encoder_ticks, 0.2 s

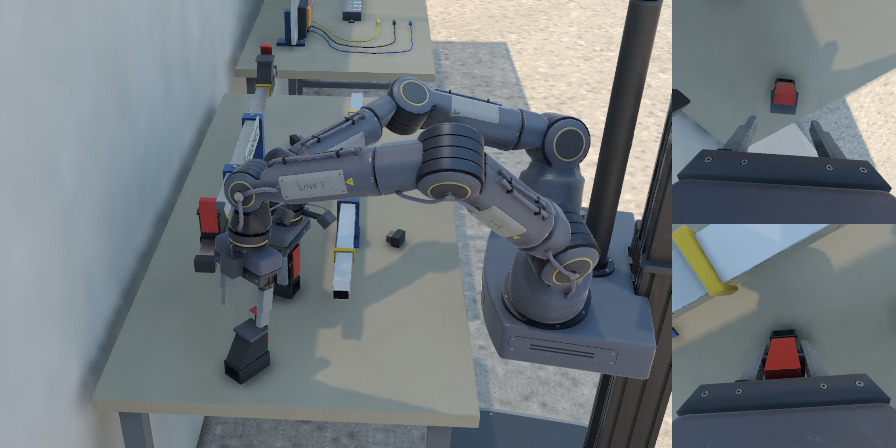R joints -23 81 41 41 -57 84 -115, 551 157 52, 0 -1 -100, 18 98 -1, 45. L joints 26 37 24 72 -43 71 -115, 560 389 137, 7 11 -99, -87 50 0, 75. Torso joints 518. Base. Camera 184 1396 971, 18 -83 -53, -98 -22 1
1784,2974,2514,2517,1398,3003,735,45,2344,2466,2318,2862,1564,2858,743,75,518,0,0,2048

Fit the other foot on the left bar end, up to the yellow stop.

1777,2957,2514,2508,1409,3024,750,36,2344,2477,2310,2876,1554,2834,755,75,518,0,0,2048
